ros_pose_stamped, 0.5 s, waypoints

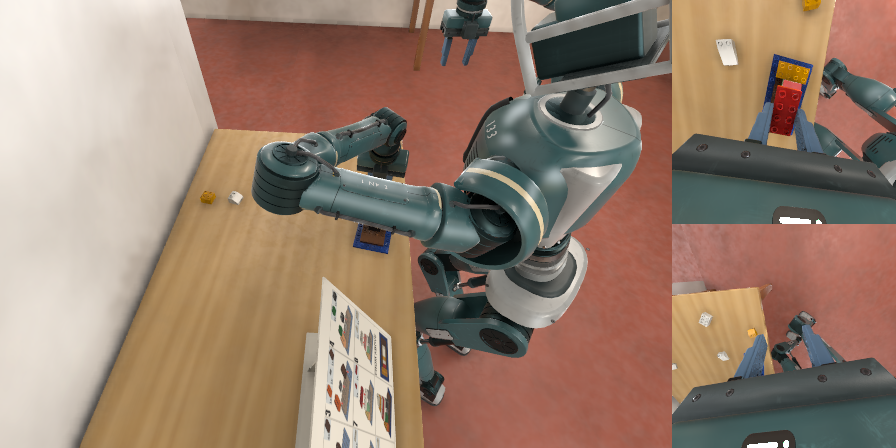R 360 -299 308, 1 0 -100, -72 -70 0, 50. L 319 83 155, 10 -18 -98, -88 -47 0, 30. Base. Camera 1 650 815, 38 -48 -79, -77 -64 2
right_pose: {position: {x: 0.3595, y: -0.2988, z: 0.3082}, orientation: {x: -0.921, y: 0.390, z: -0.004, w: 0.001}}
right_gripper: {position: 0.0505}
left_pose: {position: {x: 0.3185, y: 0.0831, z: 0.1548}, orientation: {x: 0.852, y: -0.514, z: 0.087, w: 0.053}}
left_gripper: {position: 0.0305}
base: {forward: 0.0000, left: 0.0000, turn_left: 0.000}

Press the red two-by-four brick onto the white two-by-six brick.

right_pose: {position: {x: 0.3598, y: -0.2990, z: 0.3081}, orientation: {x: -0.921, y: 0.390, z: -0.004, w: 0.000}}
left_pose: {position: {x: 0.2989, y: 0.1024, z: 0.1371}, orientation: {x: 0.848, y: -0.521, z: 0.084, w: 0.056}}
left_gripper: {position: 0.0003}
